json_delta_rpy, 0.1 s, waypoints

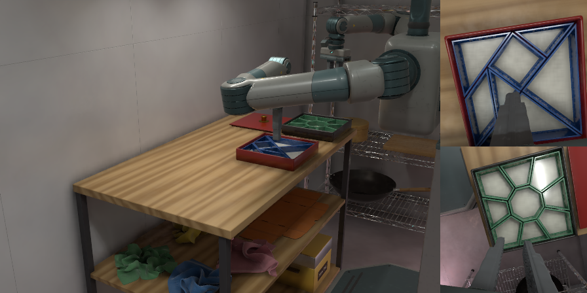R 434 -343 193, -1 0 -100, 93 -38 -1, 30. L 489 89 83, 0 0 -100, 0 -100 0, 0. Base. Camera -257 1650 637, 51 -80 -33, -85 -53 -1

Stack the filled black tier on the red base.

{"right": {"position": {"x": 4.7, "y": -6.9, "z": -10.7}, "rotation": {"roll": 0.1, "pitch": 0.0, "yaw": -8.3}}, "left": {"position": {"x": -0.7, "y": -40.5, "z": 12.7}, "rotation": {"roll": 0.0, "pitch": 0.3, "yaw": -0.5}, "grip": 0.23}, "base": {"forward": 0.1, "left": -0.3, "turn_left": 0.1}}
